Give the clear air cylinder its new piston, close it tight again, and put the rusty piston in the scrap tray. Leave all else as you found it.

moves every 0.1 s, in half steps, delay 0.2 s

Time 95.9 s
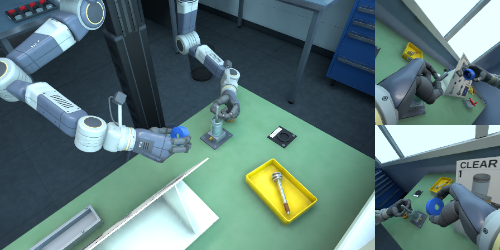C547 R482636369550558565579500439047t514515624i524576625m507577625r490543556l478542551e369594391 L511656407428505431432508572000t518465606i519445608m506455563r490457556l478458550e487650525

Lt500486494i503515491
Lt500496505i500504506m500500501r500500501
Lt498515517i496479518m500502504r500501502l500501501
Lt497537517i496458516m500502508r500502506l501502503
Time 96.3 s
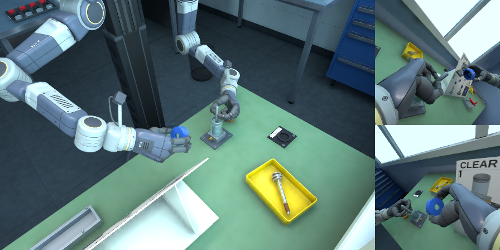C547 R482636369550558565579500439047t514515624i524576625m507577625r490543556l478542551e369594391 L511656407428505431432508572001t518466608i519445611m506455563r490457556l478458550e487650525

Lt497540510i497457507m500499507l501502505
L500500502t500528501i501475498m500500506l501502507
Lt500514498i501488497m500500504r500500502
Lt500507498r500500502l500500504
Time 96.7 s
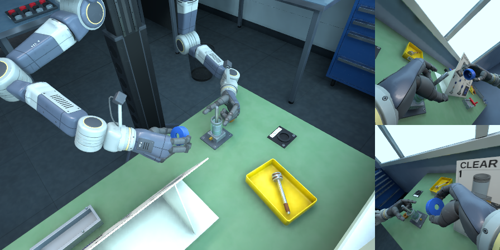C547 R482636369550557565579500439047t514515624i524576625m507577625r490543556l478542551e369594391 L511656407428505431432508572062t515505625i515401626m506456572r490459562l479461556e487650525

Rt504534491m499484496 Lr500500502l500500502
Lr500500502
hold
Lr500501501
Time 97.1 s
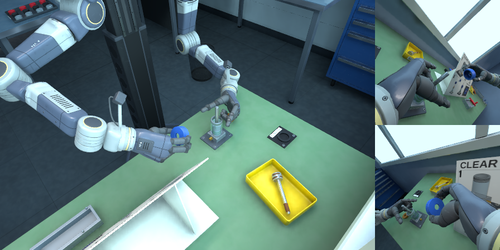C547 R482636369550558565579500439046t515515624i523576625m506577625r490543556l478542551e369594391 L511656407428505431432508572071t516512623i515396624m506457574r490459564l479461560e487650524

Lr500501501
L505498508t500489501i500506501r500501501
L522494524t500483501i500512501
L544492542i500512501
L558492559506500495500t500488500i500508499
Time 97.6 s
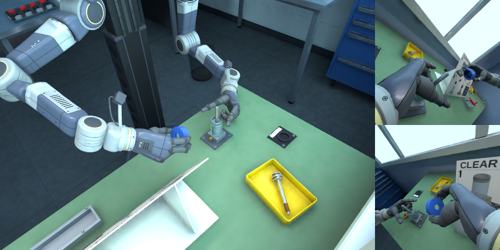C547 R482636369550557565579500439046t515515624i523576625m506577625r490543556l478542551e369594391 L512656408428505431432508572062t516506624i515400626m506457574r490460566l479461560e487650525

L561494566513500489500t499493500i499509499
L550500561521500484500t500491500i500504500
L535506553524502480500t500498500i500501500
L526508544526502477500t500497500i500504500
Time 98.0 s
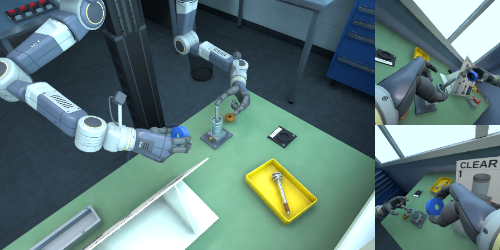C547 R482636369550558565579500439046t515515624i523576625m506577625r490543556l478542551e369594391 L525655420429514431432507573041t515491624i515414625m506457574r490460566l479461560e485650525

Rt502534491 L522510540526502477500t500489499i501514499m500500498r500500498l500500498
L520512538526500477500t500501500i500501500m499500500r500500501l501500500
L520518538526500477500i500497500m500500501r500500501
L520532538526502477500l500500501
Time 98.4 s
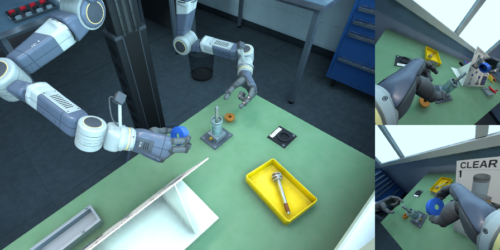C547 R482636369550557565579500439046t515515624i523576625m506577625r490543556l478542551e369594391 L531658429433539437433504574028t515483624i515423625m506456573r490460565l478461559e484650524

L517544532522502482500t500503500
L510552521515500488500
L503550512507500493500
L501528506
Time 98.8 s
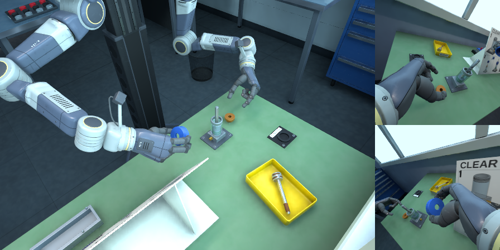C547 R482636369550558565579500439046t514515624i523576625m506577625r490543556l478542551e369594391 L535667437440559446434500575037t515489624i515417625m506457575r490460566l479461560e484650524

L500508502
L500500502
hold
hold
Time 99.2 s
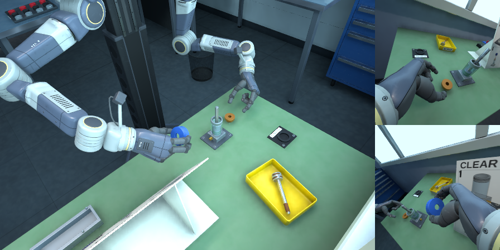C547 R482636369550558565579500439046t514515624i523576625m506577625r490543556l478542551e369594391 L535673438441561447434500575038t515489624i515417625m506456575r490460566l478461560e483650525

L487512491t500498500i500502500
L476524480t500495500i500505500
L472528477502500500500i500505500
L474526477i500503500m500500499
L478520482t500492499i500507499m500500498r500500498l500500498
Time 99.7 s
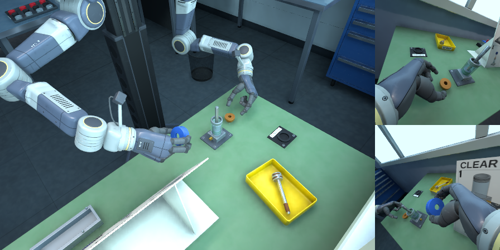C547 R482636369550558565579500439046t514515624i523576625m506577625r490543556l478542551e369594391 L532676435441561448434500575033t515486624i515420625m506456575r490460566l478461560e482650527

L487514489t500499500i500502500m499500500r499500500l501500500
L494506497t500494500i500507500m500500499r500500499l501500499
Lt500503501i500497501m500500501r500500501l500500501
L498500502i500497500
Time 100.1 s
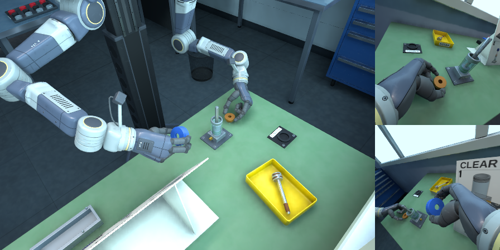C547 R482636369550558565579500439046t514515624i523576625m506577625r490543556l478542551e369594391 L528680431441562448434500575026t515482624i515425625m506457574r490460565l479461559e482649528

Li500496500
Li500499500
hold
hold
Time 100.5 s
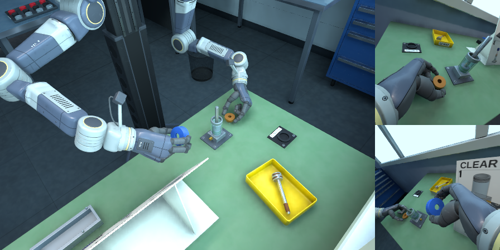C547 R482636369550558565579500439046t514515624i523576625m506577625r490543556l478542551e369594391 L528681431441562448434500575029t515484625i515423626m506457574r490460566l478461560e482649528

L502498502t500494500i500505500
L502496502498500500500
Lt500494500i500506500
Lt500499500i500501500
Lt500494499i500506499m500500499r500500499l501500499
Lt501488497i501512497m500500497r500500497l501500497
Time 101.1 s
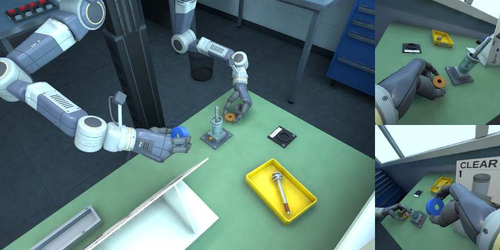C547 R482636369550558565579500439046t514515624i523576625m506577625r490543556l478542551e369594391 L528680431441561448434500575023t515480625i515427626m506457574r490460566l479461560e482649528

Lt501485496i502515496
L500496504m500500497r500500497l501500497
L500484504t501485497i501514497m500500497r500500497l501500497
L500468502t500493499i500506499m500500497
L500444502t500499501i500500501m500500497r500500497l500500498
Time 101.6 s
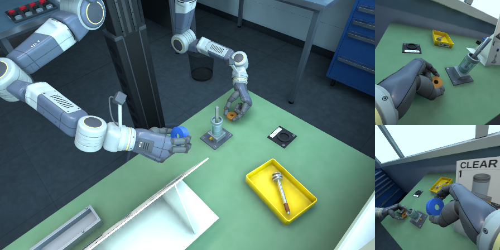C547 R482636369550558565579500439046t514515624i523576625m506577625r490543556l478542551e369594391 L528679431441561448434500575006t516468622i517438623m506456570r490460562l479461556e482649528

L500420502t500499501i500501501m500500497r500499497l500500498
L500424502t500507502i499494502m500500503r500500504l500500503
L500460502
Lt499506501m500500504
